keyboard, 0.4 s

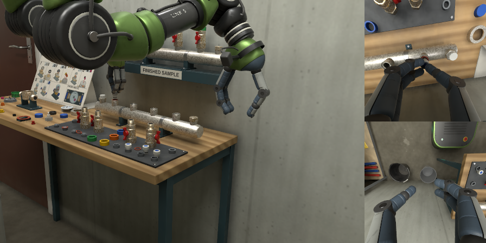R 135 180 751, 0 100 0, -84 0 54, 37, tips 0 -28 146, 12 27 147, -12 27 147. L -249 250 1299, -4 100 5, -63 -6 77, 1, tips 0 8 145, 12 -10 146, -12 -9 146. Base. Camera 375, 1 28 96, 100 -3 0

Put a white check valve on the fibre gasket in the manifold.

L> f12 x1
